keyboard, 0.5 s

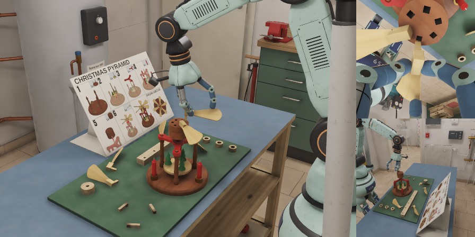R 50 482 1043, 24 97 -4, 38 -6 92, 41, tips 0 -13 147, 9 9 147, -52 30 147. Base. Camera 738, 1 44 90, 100 -2 0

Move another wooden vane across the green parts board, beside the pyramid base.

> a3 f9 s3 i8 l1 x15
